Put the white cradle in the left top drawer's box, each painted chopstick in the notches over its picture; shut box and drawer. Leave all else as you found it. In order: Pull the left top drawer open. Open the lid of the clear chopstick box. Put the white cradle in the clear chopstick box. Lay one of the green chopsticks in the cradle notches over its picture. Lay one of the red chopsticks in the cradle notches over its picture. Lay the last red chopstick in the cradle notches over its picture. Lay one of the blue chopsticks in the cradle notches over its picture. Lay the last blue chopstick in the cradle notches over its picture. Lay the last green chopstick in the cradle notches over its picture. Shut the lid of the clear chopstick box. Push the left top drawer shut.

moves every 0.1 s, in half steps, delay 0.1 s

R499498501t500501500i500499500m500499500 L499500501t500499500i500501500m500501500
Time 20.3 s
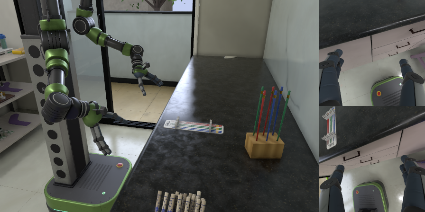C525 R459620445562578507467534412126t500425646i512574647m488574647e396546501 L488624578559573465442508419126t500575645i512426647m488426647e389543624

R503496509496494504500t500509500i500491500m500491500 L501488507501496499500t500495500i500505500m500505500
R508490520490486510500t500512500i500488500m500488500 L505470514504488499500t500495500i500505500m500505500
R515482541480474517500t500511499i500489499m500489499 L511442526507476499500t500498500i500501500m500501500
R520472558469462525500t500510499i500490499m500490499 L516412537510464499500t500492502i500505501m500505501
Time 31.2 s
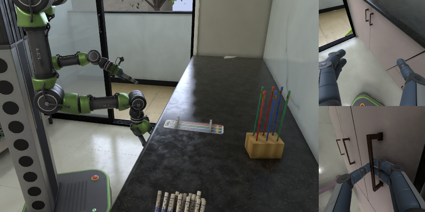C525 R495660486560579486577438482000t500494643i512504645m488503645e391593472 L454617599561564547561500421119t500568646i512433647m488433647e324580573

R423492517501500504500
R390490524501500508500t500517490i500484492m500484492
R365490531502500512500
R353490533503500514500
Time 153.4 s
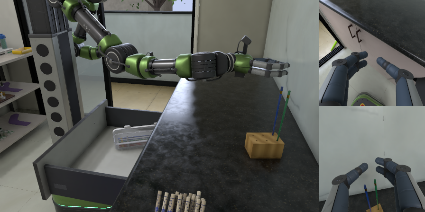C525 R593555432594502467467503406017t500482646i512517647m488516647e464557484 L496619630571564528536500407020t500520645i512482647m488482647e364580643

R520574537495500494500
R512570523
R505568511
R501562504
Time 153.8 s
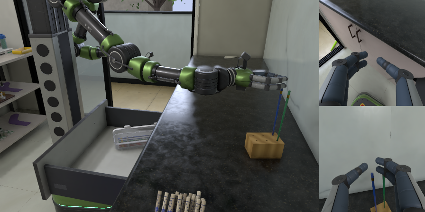C525 R596567437594499467467502406017t500482646i512517647m488516647e466556486 L496619630571564527536500407020t500520645i512482647m488482647e364580643

R500556503
R498536501
R498518501
hold
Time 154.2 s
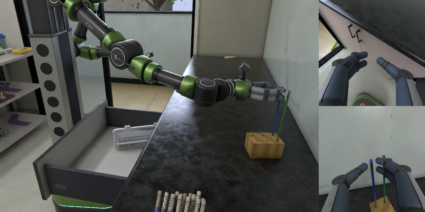C525 R597575437594499467467502406017t500482646i512517647m488516647e468553484 L496619630571564528536500407020t500520645i512482647m488482647e364580643

R497498502
hold
hold
hold
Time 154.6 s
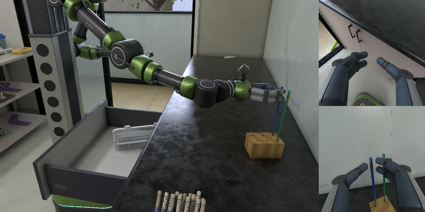C525 R597575437594499467467502406017t500482646i512517647m488516647e468553484 L496619630571564528536500407020t500520645i512482647m488482647e364580643

R500498503t500506500i500494500m500494500
R500500503
Rt500506500i500494500m500494500
Rt500506500i500493500m500494500
Rt500506500i500494500m500494500
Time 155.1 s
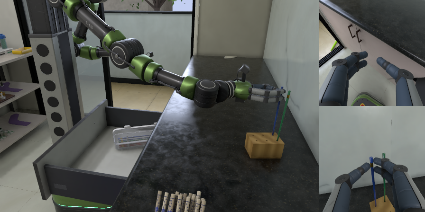C525 R597575437594499467467502406004t500489646i512510648m488510648e468552484 L496619630571564528536500407020t500520645i512482647m488482647e364580643

Rt500502499i500498499m500498499
Rt500504498i500497498m500497498
hold
hold
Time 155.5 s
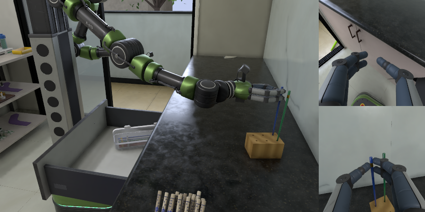C525 R597575437594499467467502406003t500489646i512510647m488509647e468552484 L496619630571564528536500407020t500520645i512482647m488482647e364580643

hold
R497476502t500506497i500495498m500495498
R497450502t500509496i500493497m500493497
R496414501t500509496i500492497
R492392503496500501500m500492497
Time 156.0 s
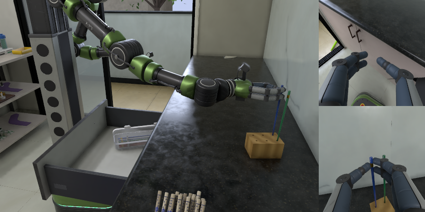C525 R597571437594499467467502406002t500490645i512509647m488509647e467555485 L496619630571564528536500407020t500520645i512482647m488482647e364580643

R478398514477500502500
R460426527456498505500
R444472539436498507500
R436506545425496510500
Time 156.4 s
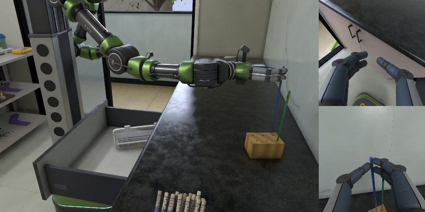C525 R592556440595495468467483407001t500490645i512509647m488509647e461563488 L496619630571564528536500407020t500520645i512482647m488482647e364580643

R432530550421496511500
R429538552421494514500
R427540556419494515500
R427540556419494518500
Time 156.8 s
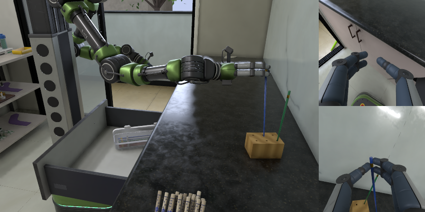C525 R583561447596489473472447420001t500490645i512509647m488509647e451574495 L496619630571564528536500407020t500520645i512482647m488482647e364580643

R428542558421494521500
R428542558422492522500
R430542556423492524500
R429542555423490527500
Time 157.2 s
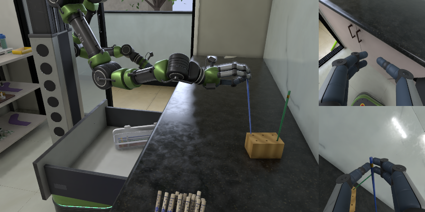C525 R571568456598490482483415451001t500490645i512509647m488509647e441582503 L496619630571564528536500407020t500520645i512482647m488482647e364580643

R430542554424490528500
R430540554425490530500
R429540552426488532500
R429540552426488534500
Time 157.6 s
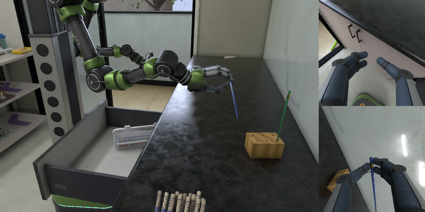C525 R558576466600502491502400496001t500490645i512509647m488509647e432587510 L496619630571564528536500407020t500520645i512482647m488482647e364580643

R428540550427486536500
R428540550428484538500
R425540550431482538500
R425540550432480540500
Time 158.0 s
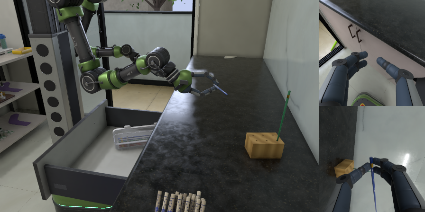C525 R548583474598518495518407532001t500490645i512509647m488509647e424590517 L496619630571564527536500407020t500520645i512482647m488482647e364580643

R422542552435476540500
R420540554435472540500
R417542556438468541500
R414542555440464539500
